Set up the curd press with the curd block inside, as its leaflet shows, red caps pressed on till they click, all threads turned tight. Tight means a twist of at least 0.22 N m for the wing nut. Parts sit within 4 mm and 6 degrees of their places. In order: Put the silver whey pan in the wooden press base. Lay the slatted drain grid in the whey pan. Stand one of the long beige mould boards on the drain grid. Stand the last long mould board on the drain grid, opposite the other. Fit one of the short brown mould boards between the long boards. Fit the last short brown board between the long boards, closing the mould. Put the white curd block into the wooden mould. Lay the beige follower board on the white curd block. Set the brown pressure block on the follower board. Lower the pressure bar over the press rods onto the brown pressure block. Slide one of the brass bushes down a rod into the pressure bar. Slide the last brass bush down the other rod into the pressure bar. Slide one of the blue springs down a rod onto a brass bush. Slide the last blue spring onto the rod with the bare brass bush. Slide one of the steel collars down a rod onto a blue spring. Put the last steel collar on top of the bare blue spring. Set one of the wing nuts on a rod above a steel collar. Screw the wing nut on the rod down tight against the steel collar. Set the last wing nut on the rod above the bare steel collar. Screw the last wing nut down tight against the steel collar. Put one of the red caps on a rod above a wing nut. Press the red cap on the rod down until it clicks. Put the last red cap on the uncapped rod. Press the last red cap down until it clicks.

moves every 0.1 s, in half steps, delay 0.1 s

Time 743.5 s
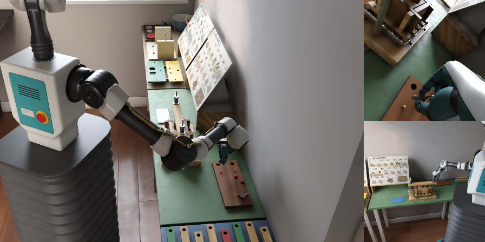C535 R550776583501600500483501599003t515534624i516559626m507544563r490542557l478541551e501708508

R451430570502554502500
R451430572502556502500
R449432574502558500500
R449432576502560500500
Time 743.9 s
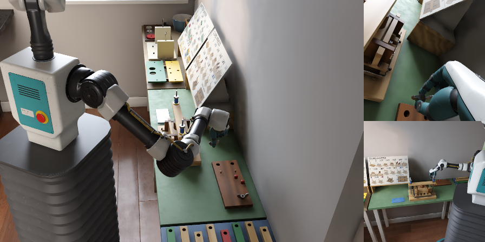C535 R541763596500600500520500598003t515534624i516559626m507545563r490542556l478541551e498710502

R447432578502562500500
R447434578500562498500
R447436580500560498500
R445438580498560500500
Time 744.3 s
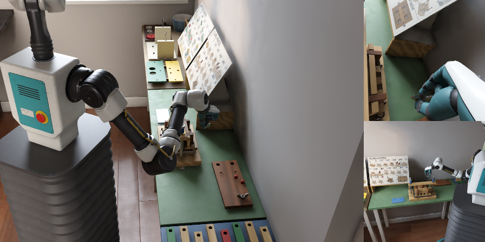C535 R531750611501600502558498581003t515534624i516559626m507545563r490542556l478541551e484726519

R444440582498560500500
R442444582498560500500
R440448584498560500500
R438450585498560500500
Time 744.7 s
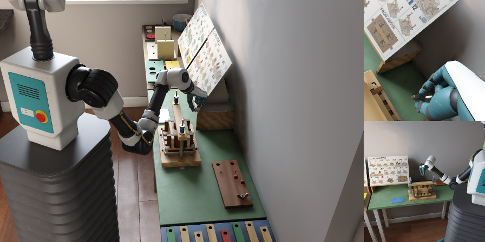C535 R520738627502600502586498551003t515534624i516559626m507545563r490542556l478541551e463732553

R438456587498558498500t503514496r500501499
R436462589498558498500
R438472585498556498500
R443484580498552498500
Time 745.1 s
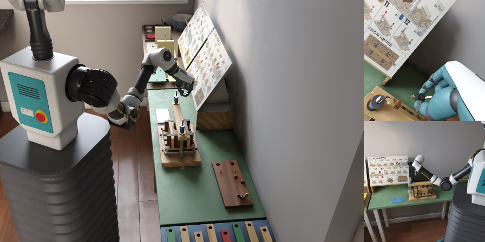C535 R506730647502600500600498507003t517534625i516559626m507545563r490543556l478541551e444718583

R456496561500540498500
R469502542500528500500
R483504519502514500500
hold
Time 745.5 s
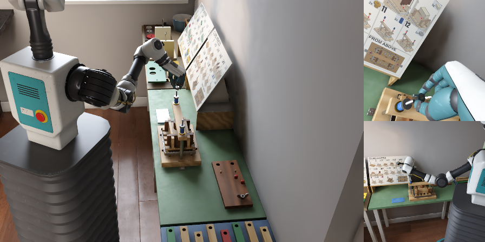C535 R500730657503600499599497486003t517534625i516559626m507545563r490543556l478541551e442709591

hold
R496496498500500500500
hold
hold
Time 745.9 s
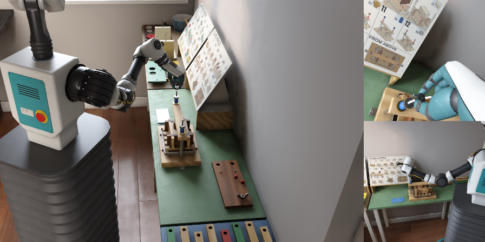C535 R500731656503600499599497485003t517534625i516559626m507545563r490543556l478541551e442709591

R498496500498500504500
R500498498498500506500
R500500498497500508500
R498502498497500508500t500514495
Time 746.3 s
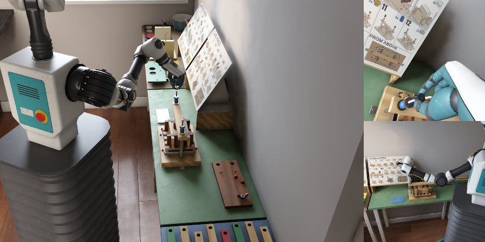C535 R500731656500600498599499485003t517534625i516559626m507545563r490543556l478541551e442708592

R498500500497500508500
R498498498498500506500
hold
R498496498500500502500
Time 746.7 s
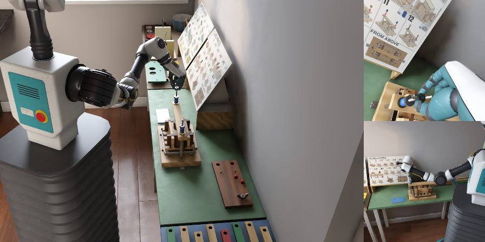C535 R500731656495600496599504485003t516534624i516559626m507545563r490543556l478541551e444706593

hold
hold
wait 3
R498496496
hold
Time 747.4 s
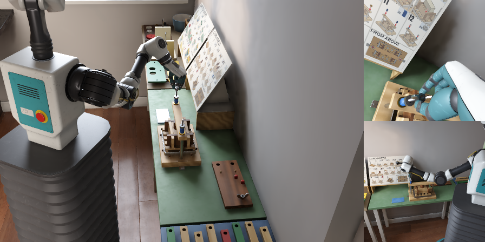C535 R500731656494600496599505485003t516534624i516559626m507545563r490543556l478541551e445706593

hold
hold
R496496500496500500500
R498496500492500503500
R498498500490500505500
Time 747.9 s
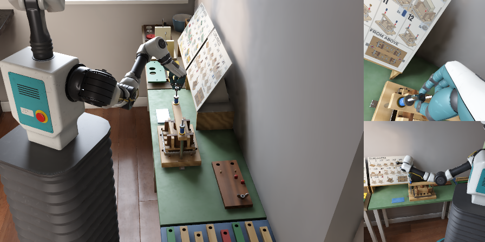C535 R500732656494600495599505485003t516534624i516559626m507545563r490543556l478541551e445706593

R498498500492500505500
R498496500494500502500
hold
hold
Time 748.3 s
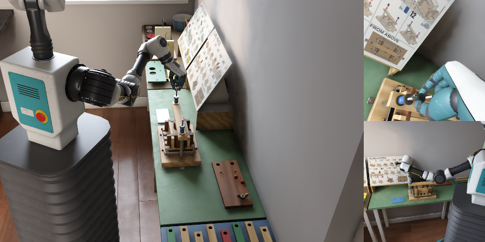C535 R500732656492599489599507485003t516534624i516559626m507545563r490543556l478541551e446703595

hold
R496496498504500496500
R494498498505500492500
R494498498507500489500
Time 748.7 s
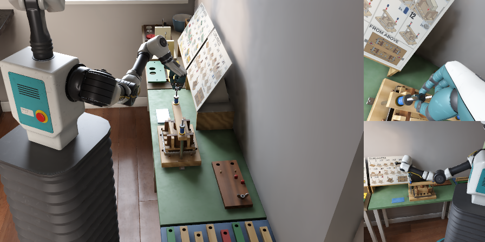C535 R500732656493599491599505485003t516534624i516559626m507545563r490543556l478541551e446703595

R494496498507500489500
R496494498507500489500
R496496498505500492500
R496498498505500492500
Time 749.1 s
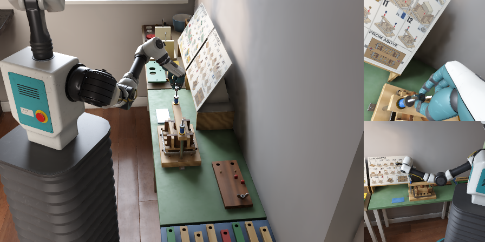C535 R500732656501600496599499485003t516534624i516559626m507545563r490543556l478541551e443707592

R496498500505500492500
R496496498
R496496498502500498500
hold
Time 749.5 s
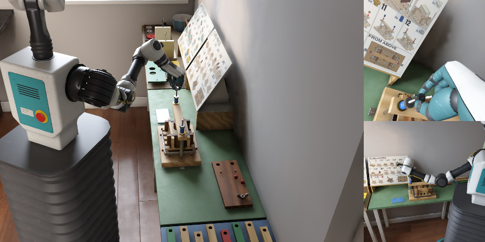C535 R500732656504600498599496485003t516534624i516559626m507545563r490543556l478541551e441709591

hold
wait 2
R498498500498500500500
R498500500
R498502500496500502500
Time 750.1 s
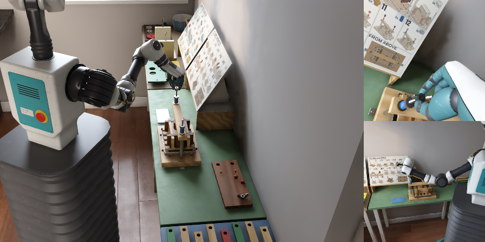C535 R500732657504600498599496485003t516534624i516559626m507545563r490543556l478541551e441709591

R498502498
R498504498
R498508498
R498508498t502514496
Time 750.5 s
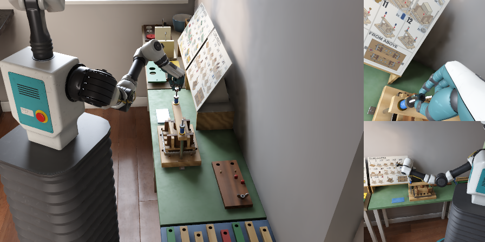C535 R500734656503600496599497485003t516534624i516559626m507545563r490543556l478541551e442709592

R496508498
R496508498
R496508500
R498508500
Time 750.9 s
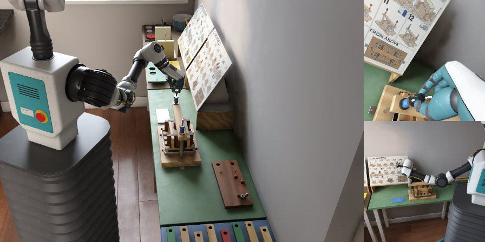C535 R500736656503600496599497485003t516534624i516559626m507545563r490543556l478541551e442709591

R498508498
R498508498
R496506498
R496506498
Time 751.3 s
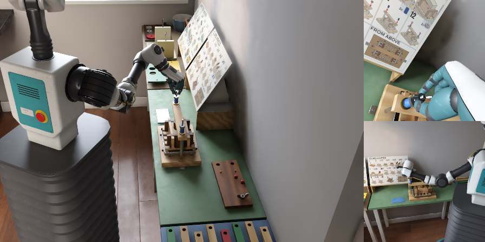C535 R500738656503600496599497485003t516534625i516559626m507545563r490543556l478541551e442710591

R498504498
R498502500
hold
hold
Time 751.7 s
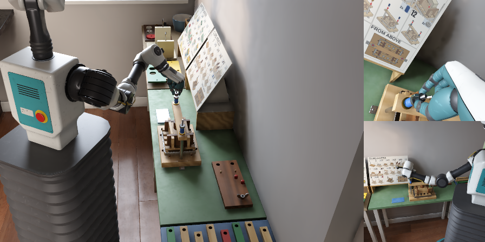C535 R500739657503600496599496485003t516534624i516559626m507545563r490543556l478541551e442710590

Rt501511497i501488496
R498500498t500504499i500496499
R500500498t500499500i500501500
R500500498500500502500t500497500i500503500
R502498498t500495500i500505500
R502494498502500502500t500484499i500518499m500499505r500498504l500500503
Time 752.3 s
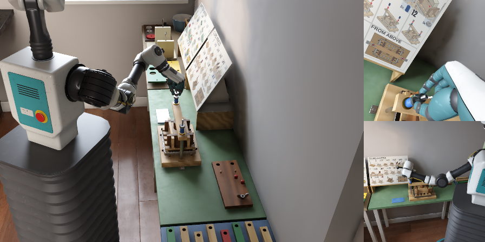C535 R500739657502600496599497485007t516531625i516561626m507545563r490543556l478541551e442710590

R504490498t500478499i500519499m500499504l500499503
R504490498504500502500t499485499i499514499m500499509r500498507l501498506
R504490500t499495500
R504490500504500502500m500500506r500500504l500500503
